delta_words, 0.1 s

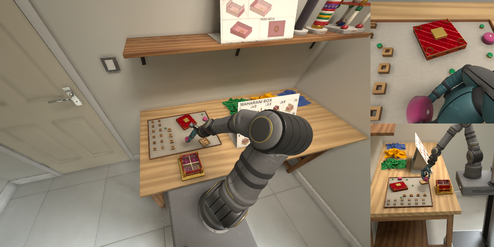R 22 616 426, -61 77 -21, 20 40 89, 19, tips 12 16 105, 13 60 106, 6 36 54. Base. Camera 715, 0 75 67, 100 0 0

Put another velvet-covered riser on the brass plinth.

R left 2 up 10 near 25 tipnear 5 cw 13 tipright 7 close 15t500509499i501492499m500501499 B500500500
